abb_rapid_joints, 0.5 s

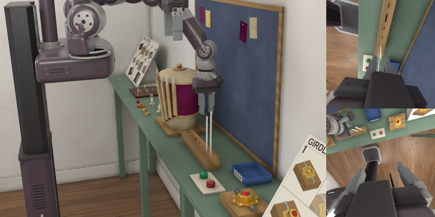R joints 15 2 -4 133 0 50 -15, 314 -259 525, 0 0 -100, 0 -100 0, 94. L joints -33 66 14 64 0 36 125, 475 -79 211, -1 0 -100, 100 5 -1, 24. Torso joints 934. Base. Camera -20 -1634 726, 20 93 -30, 98 -22 -3
T_ROB_R: MoveAbsJ [15.4,1.7,-4.4,132.6,0.0,50.1,-15.4], vmax, fine, tool0;
T_ROB_R: g_MoveTo 94.0;
T_ROB_L: MoveAbsJ [-32.8,66.1,14.1,64.0,0.3,36.2,125.2], vmax, fine, tool0;
T_ROB_L: g_MoveTo 24.2;
Set_torso [933.7];
Set_base [0.0,0.0,0.0];

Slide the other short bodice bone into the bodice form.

T_ROB_L: MoveAbsJ [-32.9,70.4,13.8,60.7,0.3,35.5,125.2], vmax, fine, tool0;
T_ROB_L: g_MoveTo 18.5;
Set_base [0.0,-0.1,0.0];
